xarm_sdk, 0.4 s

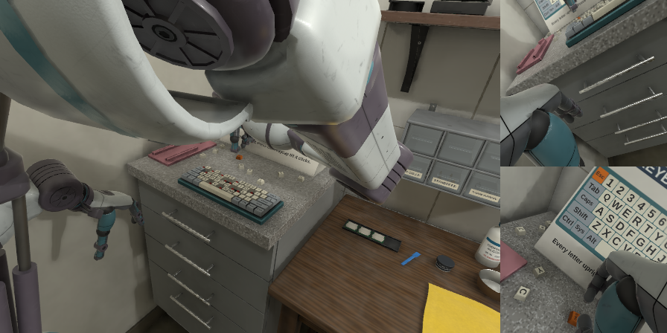R 712 25 904, 0 0 -100, 99 -14 0, 9, tips 24 37 133, 26 79 136, 9 54 92. L 293 200 783, 2 2 -100, -100 1 -2, 119, tips 22 14 152, 30 -130 154, 6 -130 154. Base. Camera -162 -305 1332, 84 28 -47, 35 -93 7
right.set_servo_cartesian([711.9, 25.1, 904.1, -180.0, 0.1, 81.7])
right.set_gripper_position(64)
right.move_thumb(23.7, 37.2, 133.0)
right.move_index(26.0, 79.0, 135.7)
right.move_middle(9.0, 54.0, 92.4)
left.set_servo_cartesian([292.6, 199.8, 783.0, -178.9, 1.2, -90.8])
left.set_gripper_position(850)
left.move_thumb(21.5, 13.8, 151.9)
left.move_index(29.9, -129.6, 153.6)
left.move_middle(5.8, -130.1, 154.5)
base.move(0.0, 0.0, 0.0)

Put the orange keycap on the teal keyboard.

right.set_servo_cartesian([711.0, 25.1, 869.7, -179.9, 0.1, 81.8])
right.set_gripper_position(9)
right.move_thumb(23.9, 42.2, 133.0)
right.move_index(26.3, 72.1, 135.0)
right.move_middle(9.0, 54.0, 92.5)
left.set_servo_cartesian([292.2, 199.7, 782.3, -179.0, 1.2, -90.8])
left.move_thumb(21.4, 13.5, 151.9)
